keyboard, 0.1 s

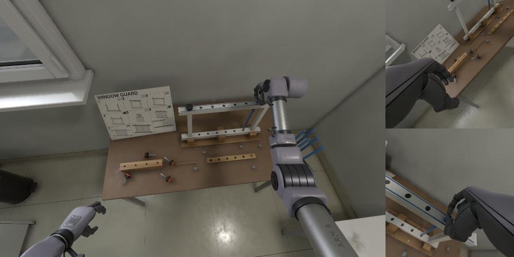R 312 632 521, -3 100 0, -11 -1 99, 0, tips 15 35 109, 22 55 110, 5 45 63, -12 43 56, -28 41 51. L -357 728 23, 1 100 0, -15 0 -99, 41, tips 15 -19 124, 23 -74 125, 5 -75 126, -11 -40 66, -27 -38 59. Base. Head -6 60. Camera 990, 0 87 50, 100 0 0

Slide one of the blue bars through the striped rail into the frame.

R> x1 L> x1
